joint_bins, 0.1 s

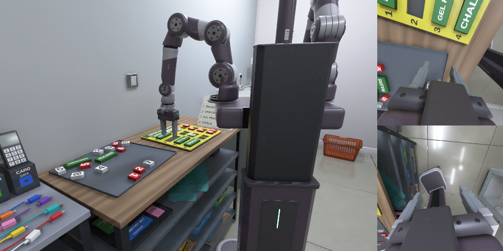R joints 10 -5 29 129 0 27 2, 292 -230 240, 0 0 -100, -21 -98 0, 94. L joints 74 11 52 108 8 9 -106, 137 443 111, 2 0 -100, -40 -92 -1, 53. Torso joints 826. Base. Camera -842 252 457, 95 9 -30, 9 -100 -2

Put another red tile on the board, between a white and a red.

128 128 128 128 128 128 128 255 147 130 127 124 127 130 113 145 128 128 128 128
